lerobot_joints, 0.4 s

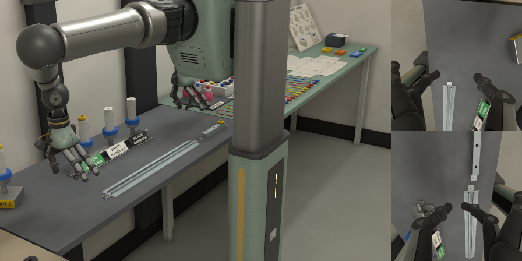R joints 87 58 -113 130 -71 -17 -21, 347 -259 142, -2 0 -100, -100 0 2, 16, tips 0 -18 145, 23 103 129, 0 16 146, -23 103 129. L joints 97 83 -125 127 -68 -15 -49, 317 397 138, -3 0 -100, 100 0 -3, 66, tips 0 43 145, 23 -102 129, 0 -41 146, -23 -103 129. Torso joints 797. Base. Camera -738 1305 806, 51 -77 -38, -84 -55 -1
{"right_j1.pos": 86.8, "right_j2.pos": 58.1, "right_j3.pos": -113.4, "right_j4.pos": 130.1, "right_j5.pos": -70.8, "right_j6.pos": -16.7, "right_j7.pos": -20.7, "right_grip.pos": 13, "right_thumb_x.pos": 0.0, "right_thumb_y.pos": -18.0, "right_thumb_z.pos": 145.0, "right_index_x.pos": 23.0, "right_index_y.pos": 102.5, "right_index_z.pos": 129.0, "right_middle_x.pos": 0.0, "right_middle_y.pos": 16.1, "right_middle_z.pos": 146.2, "right_ring_x.pos": -23.0, "right_ring_y.pos": 102.7, "right_ring_z.pos": 128.9, "left_j1.pos": 97.4, "left_j2.pos": 83.2, "left_j3.pos": -125.2, "left_j4.pos": 127.0, "left_j5.pos": -67.8, "left_j6.pos": -14.7, "left_j7.pos": -49.4, "left_grip.pos": 52, "left_thumb_x.pos": 0.0, "left_thumb_y.pos": 43.2, "left_thumb_z.pos": 144.8, "left_index_x.pos": 23.0, "left_index_y.pos": -102.1, "left_index_z.pos": 128.9, "left_middle_x.pos": 0.0, "left_middle_y.pos": -40.6, "left_middle_z.pos": 146.3, "left_ring_x.pos": -23.0, "left_ring_y.pos": -102.6, "left_ring_z.pos": 129.2, "t1.pos": 797.2, "forward.pos": 0.0, "left.pos": 0.0, "turn_left.pos": 0.0}

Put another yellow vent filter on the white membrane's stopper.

{"right_j1.pos": 85.7, "right_j2.pos": 63.8, "right_j3.pos": -114.4, "right_j4.pos": 130.3, "right_j5.pos": -69.4, "right_j6.pos": -18.3, "right_j7.pos": -26.5, "right_grip.pos": 24, "right_thumb_x.pos": 0.0, "right_thumb_y.pos": -26.2, "right_thumb_z.pos": 145.0, "right_index_x.pos": 23.0, "right_index_y.pos": 103.0, "right_index_z.pos": 129.0, "right_middle_x.pos": 0.0, "right_middle_y.pos": 25.5, "right_middle_z.pos": 146.2, "right_ring_x.pos": -23.0, "right_ring_y.pos": 102.2, "right_ring_z.pos": 129.2, "left_j1.pos": 97.4, "left_j2.pos": 83.2, "left_j3.pos": -125.2, "left_j4.pos": 127.0, "left_j5.pos": -67.8, "left_j6.pos": -14.7, "left_j7.pos": -49.3, "left_grip.pos": 52, "left_thumb_x.pos": 0.0, "left_thumb_y.pos": 42.7, "left_thumb_z.pos": 144.8, "left_index_x.pos": 23.0, "left_index_y.pos": -102.2, "left_index_z.pos": 128.8, "left_middle_x.pos": 0.0, "left_middle_y.pos": -40.6, "left_middle_z.pos": 146.0, "left_ring_x.pos": -23.0, "left_ring_y.pos": -102.0, "left_ring_z.pos": 129.2, "t1.pos": 797.2, "forward.pos": 0.1, "left.pos": 0.0, "turn_left.pos": 0.0}
